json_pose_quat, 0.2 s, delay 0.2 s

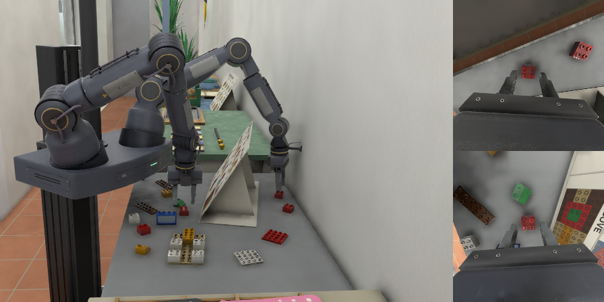R 272 107 51, -7 9 -99, 77 64 0, 46. L 487 436 52, 10 1 -100, 17 -99 0, 46. Base. Camera 1013 -968 619, -46 84 -29, 87 49 4
{"right": {"position": [0.272, 0.107, 0.051], "rotation": [0.053, -0.423, -0.904, -0.025], "gripper": 0.046}, "left": {"position": [0.487, 0.436, 0.052], "rotation": [0.002, -0.995, -0.086, -0.049], "gripper": 0.046}, "base": [0.000, 0.000, 0.000]}

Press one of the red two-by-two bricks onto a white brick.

{"right": {"position": [0.271, 0.106, 0.025]}, "left": {"position": [0.487, 0.436, 0.051]}}
